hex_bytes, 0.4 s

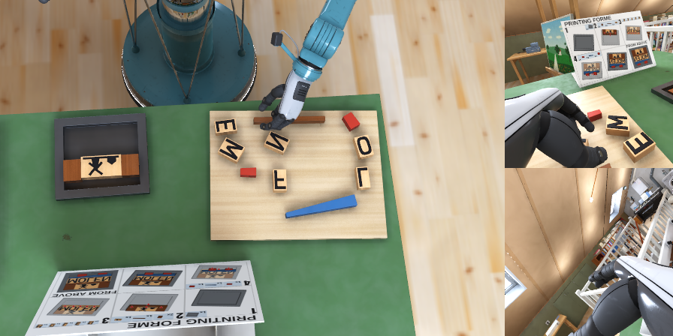R -329 962 545, 44 -1 -90, -90 -1 -44, 96, tips 15 -12 123, 21 106 124, 4 106 125. L 112 1398 544, -54 84 -6, -6 4 100, 16, tips 15 -25 125, 16 -68 125, 6 -44 74. Base. Camera 1492, 6 96 29, 100 -6 0

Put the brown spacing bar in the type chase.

80080080080080080000080080080080080080080080080049C8C57D077A9117E6D5A800800800800800800800800800800800800
